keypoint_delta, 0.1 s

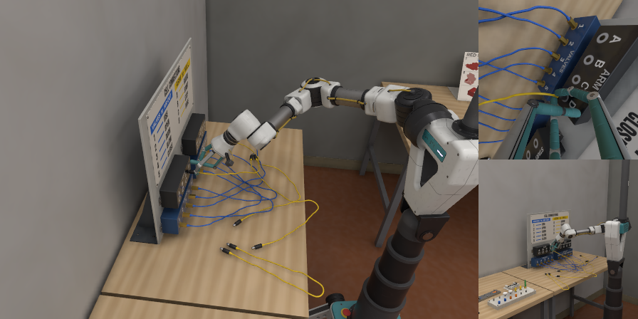R -135 897 1085, -60 79 8, -79 -61 10, 27, tips 0 41 169, 7 -6 197, -8 -6 197. Base. Camera 1052, 2 61 79, 100 -3 0

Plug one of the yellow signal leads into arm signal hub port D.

R503500501515507498504506499t500500500i486514499m520511498 B500500500
